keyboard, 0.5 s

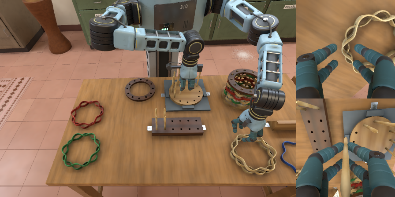R 139 567 544, 0 100 -1, 6 1 100, 3, tips 19 -9 131, 19 10 131, -19 5 130, -19 -6 130. L 363 665 361, 0 100 0, 50 0 -87, 31, tips 19 24 131, 19 -23 131, -19 -23 131, -19 23 131. Base. Camera 742, -4 76 65, 100 5 0

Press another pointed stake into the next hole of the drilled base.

R> d5 f72 w17 q1 x3
